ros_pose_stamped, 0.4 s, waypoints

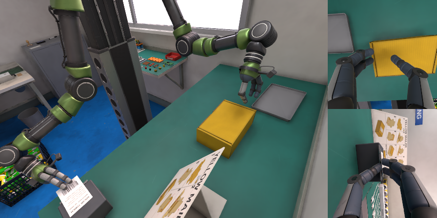R 266 -556 85, 93 35 -9, 9 3 100, 0, tips 0 -7 144, 12 5 146, -12 5 146. L 614 135 181, 18 2 -98, -21 -98 -5, 38, tips 0 28 145, 12 -27 147, -12 -27 147. Base. Camera 745 -477 602, -57 52 -63, 74 66 -12
right_pose: {position: {x: 0.2657, y: -0.5560, z: 0.0846}, orientation: {x: 0.421, y: 0.607, z: 0.554, w: 0.384}}
right_gripper: {position: 0.0000}
right_thumb: {thumb_x: 0.0000, thumb_y: -0.0074, thumb_z: 0.1445}
right_index: {index_x: 0.0115, index_y: 0.0052, index_z: 0.1464}
right_middle: {middle_x: -0.0115, middle_y: 0.0050, middle_z: 0.1462}
left_pose: {position: {x: 0.6145, y: 0.1346, z: 0.1807}, orientation: {x: -0.990, y: 0.106, z: -0.087, w: 0.018}}
left_gripper: {position: 0.0378}
left_thumb: {thumb_x: 0.0000, thumb_y: 0.0278, thumb_z: 0.1453}
left_index: {index_x: 0.0115, index_y: -0.0271, index_z: 0.1466}
left_middle: {middle_x: -0.0115, middle_y: -0.0270, middle_z: 0.1466}
base: {forward: 0.0000, left: 0.0000, turn_left: 0.000}

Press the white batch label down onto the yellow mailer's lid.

right_pose: {position: {x: 0.2274, y: -0.5695, z: 0.1172}, orientation: {x: 0.417, y: 0.598, z: 0.563, w: 0.389}}
right_thumb: {thumb_x: 0.0000, thumb_y: 0.0032, thumb_z: 0.1396}
right_index: {index_x: 0.0115, index_y: -0.0040, index_z: 0.1424}
right_middle: {middle_x: -0.0115, middle_y: -0.0037, middle_z: 0.1423}
left_pose: {position: {x: 0.6148, y: 0.1346, z: 0.1805}, orientation: {x: -0.990, y: 0.106, z: -0.086, w: 0.018}}
left_gripper: {position: 0.0379}
left_thumb: {thumb_x: 0.0000, thumb_y: 0.0277, thumb_z: 0.1452}
left_index: {index_x: 0.0115, index_y: -0.0272, index_z: 0.1466}
left_middle: {middle_x: -0.0115, middle_y: -0.0271, middle_z: 0.1465}
